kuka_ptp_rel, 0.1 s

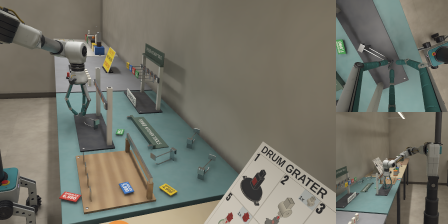R joints 77 62 -103 117 69 -73 -64, 490 -309 60, 3 -5 -100, -56 83 -5, 27, tips 0 -20 200, 17 10 199, -17 10 200. Torso joints 489. Base. Camera 369 -1596 589, 38 85 -37, 92 -38 9

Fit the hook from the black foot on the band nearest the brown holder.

GRIP(23.0)
SET_thumb({thumb_x 0.0, thumb_y 2.6, thumb_z -0.2})
SET_index({index_x -2.5, index_y -1.2, index_z 0.2})
SET_middle({middle_x 3.2, middle_y -2.2, middle_z -0.1})
